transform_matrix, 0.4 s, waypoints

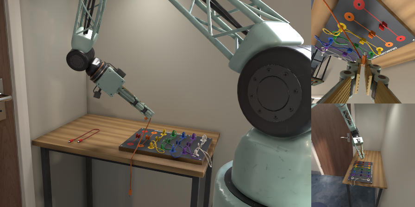R 502 -558 939, -64 -40 -66, 55 -84 -2, 9. Base. Camera 85 531 1284, 32 -91 -25, -94 -34 3
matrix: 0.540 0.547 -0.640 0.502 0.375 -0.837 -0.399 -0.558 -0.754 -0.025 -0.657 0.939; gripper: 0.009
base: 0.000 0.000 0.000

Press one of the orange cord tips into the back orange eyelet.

matrix: 0.441 0.514 -0.736 0.503 0.268 -0.858 -0.439 -0.633 -0.857 -0.004 -0.516 0.888; gripper: 0.005
